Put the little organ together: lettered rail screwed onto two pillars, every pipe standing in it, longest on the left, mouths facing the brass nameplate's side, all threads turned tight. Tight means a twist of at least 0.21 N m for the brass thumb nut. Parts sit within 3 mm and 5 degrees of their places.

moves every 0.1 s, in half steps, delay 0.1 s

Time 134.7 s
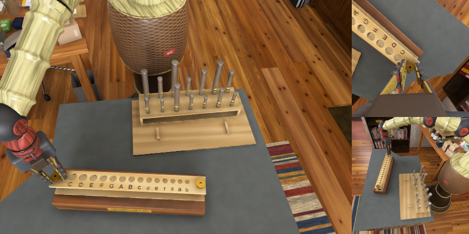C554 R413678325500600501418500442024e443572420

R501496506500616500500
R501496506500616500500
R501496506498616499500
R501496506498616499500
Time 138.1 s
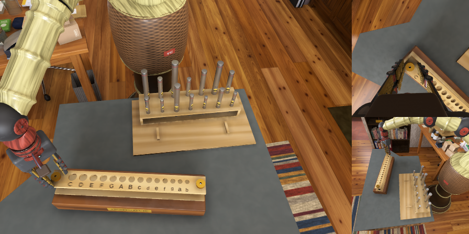C554 R413677326500600501565500576038e443571420

R501494503500384500500
R501496503500384500500
R502496504499386502500
R501496506500386500500
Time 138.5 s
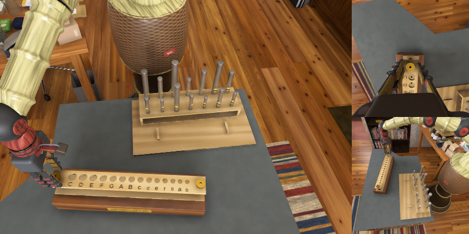C554 R413677326500600501489499599038e443571420

R499494504500384500500
R498494503500384500500
R501496503500384500500
R501496503500384500500
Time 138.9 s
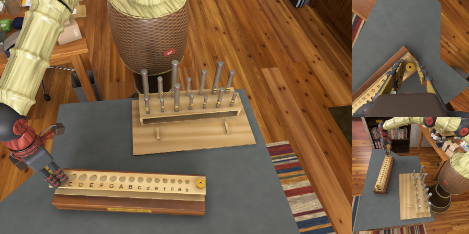C554 R412677326500600501420499559038e443571420

R502496504500386500500
R502496504500386500500
R502496504499384502500
R501496503497384501500
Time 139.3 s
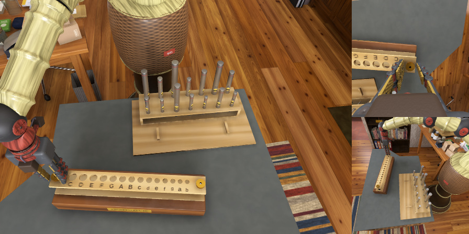C554 R413677326500600501402500482038e443572420

R502496504500384500500
R501494503500384500500
R502496504500384500500
R502496504500386500500
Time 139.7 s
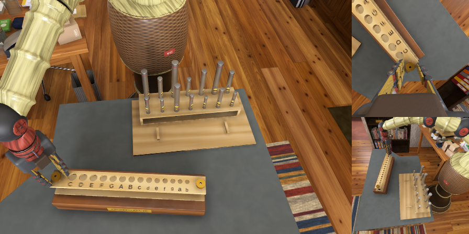C554 R413677325500600501447501415038e443572420

R502496504500386500500
R502496504499384502500
R501496506497384501500
R501496506500384500500
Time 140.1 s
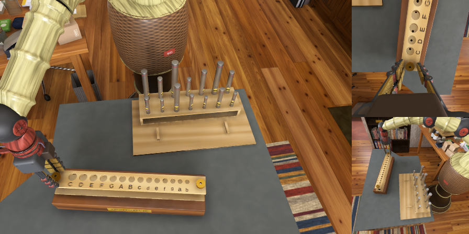C554 R413677325500600501526501403038e443572420

R499494504500392500461
R502496504500430500500
hold
hold
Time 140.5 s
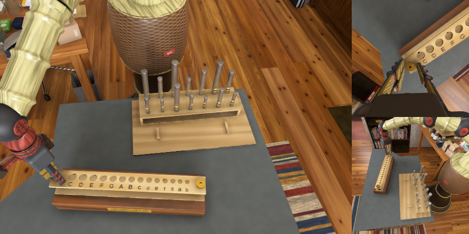C554 R413677325500600501582501443038e443571420

hold
hold
hold
hold
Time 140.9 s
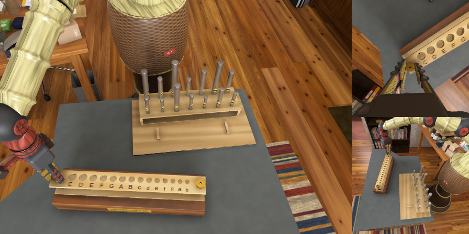C554 R413678326500600501583501444025e443571420

hold
hold
R503494502500506500500
R502494501500544500500
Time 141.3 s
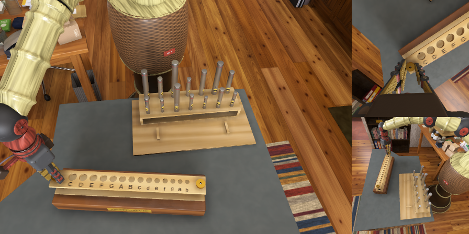C554 R413678326500600501583501444024e443571420

R502494501500588500500
R502494501500612500500
R501494503500616500500
R501494503500618500500
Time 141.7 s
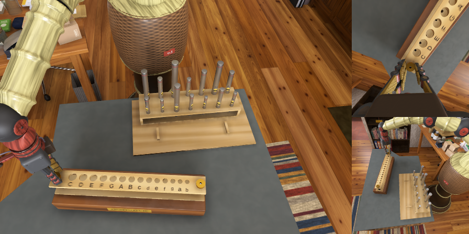C554 R413678326500600501546501411024e443572420

R501494503500618500500
R501494503500616500500
R501494503500616500500
R499494504500616500500
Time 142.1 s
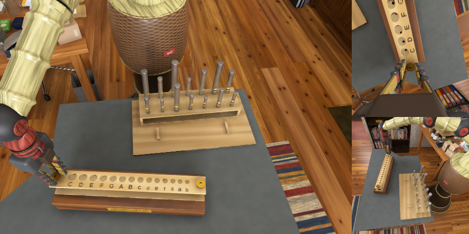C554 R413678326500600501466501406024e443572420

R499494504500616500500
R499494504500616500500
R499494504500616500500
R499494504500616500500
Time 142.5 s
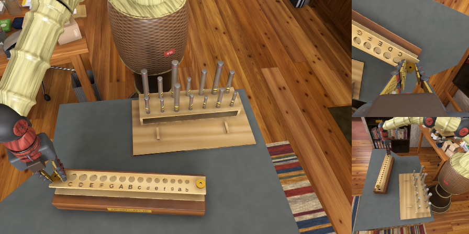C554 R413678325500600501408500461024e443572420

R499494504500616500500
R501494506500616500500
R501494506500616500500
R501494506500616500500
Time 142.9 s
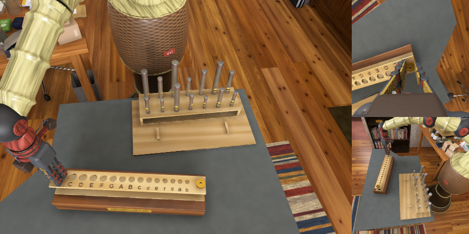C554 R413678325500600501409500541024e443571420

R501494506500616500500
R501494506500616500500
R503494507500616500500
R503494507500616500500
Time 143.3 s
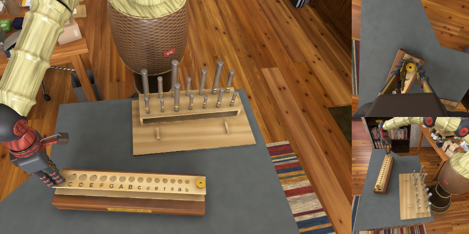C554 R413678326500600501468499595024e443571420

R503494507500616500500
R504494505500616500500
R504494505500616500500
R504494505500614500500
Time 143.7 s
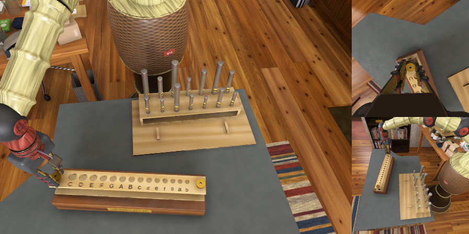C554 R413678326500600501539499592024e443571420

R502494504500614500500
R503494502500616500500
R503494502500610500500
R503494502498570499500
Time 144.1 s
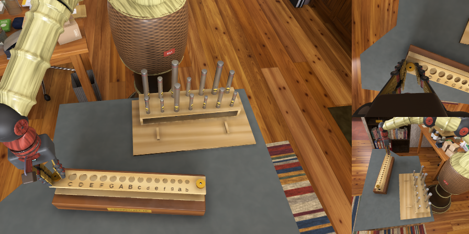C554 R413678326500600501597500524024e443571420

R503494502498528499500
hold
hold
R503494502500498500514
